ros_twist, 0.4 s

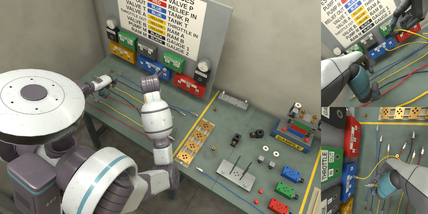R 696 111 1008, 50 79 -36, 7 -45 -89, 0, tips 23 44 153, 25 74 154, 9 56 78. L 576 298 926, 34 0 -94, -94 0 -34, 18, tips 25 -31 133, 25 -85 135, 9 -54 92. Base. Camera -71 -464 2067, 50 32 -80, 56 -83 2

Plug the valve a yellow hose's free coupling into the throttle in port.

right_twist: {linear: {x: 0.140, y: -0.040, z: 0.048}, angular: {x: -0.25, y: -0.03, z: -0.58}}
right_gripper: {position: 0.000}
right_thumb: {thumb_x: 0.000, thumb_y: 0.000, thumb_z: 0.000}
right_index: {index_x: 0.000, index_y: 0.000, index_z: 0.000}
right_middle: {middle_x: 0.000, middle_y: 0.000, middle_z: 0.000}
left_twist: {linear: {x: 0.000, y: 0.000, z: 0.000}, angular: {x: 0.00, y: 0.00, z: 0.00}}
left_gripper: {position: 0.019}
left_thumb: {thumb_x: 0.000, thumb_y: 0.000, thumb_z: 0.000}
left_index: {index_x: 0.000, index_y: 0.000, index_z: 0.000}
left_middle: {middle_x: 0.000, middle_y: 0.000, middle_z: 0.000}
cmd_vel: {linear: {x: 0.000, y: 0.000}, angular: {z: 0.000}}
